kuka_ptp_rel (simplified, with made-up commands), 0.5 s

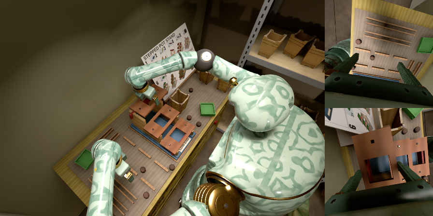R joints 117 -6 -111 54 150 -117 2, 556 -11 1039, -1 -25 -97, -100 -3 2, 99. L joints 119 69 -106 118 132 -108 -8, 425 332 1005, 0 0 -100, 100 0 0, 110. Torso joints 295. Base. Camera 148 371 1739, 37 -44 -82, -79 -61 -3

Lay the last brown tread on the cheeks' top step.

R: PTP_REL {A1 -6.14, A2 -4.59, A3 6.44, A4 -10.62, A5 -5.25, A6 -6.09, A7 1.60}
R: GRIP(89.1)
L: PTP_REL {A1 -0.09, A2 0.03, A3 -0.01, A4 -0.11, A5 -0.06, A6 0.06, A7 -0.16}
